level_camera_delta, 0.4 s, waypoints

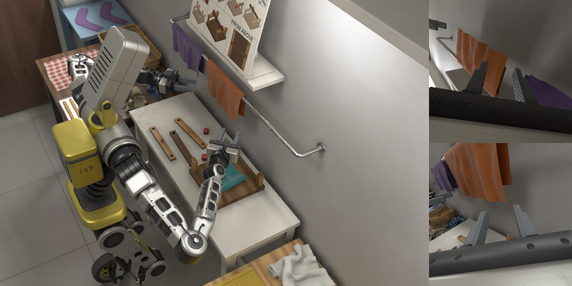R 76 1224 1292, 28 0 96, 96 0 -28, 44. L -77 1218 1568, 96 0 -28, 28 0 96, 44. Base. Camera 1485, 1 70 71, 100 -1 0

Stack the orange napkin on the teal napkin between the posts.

R520501568501499500500 L569503482500500500500 B500500500
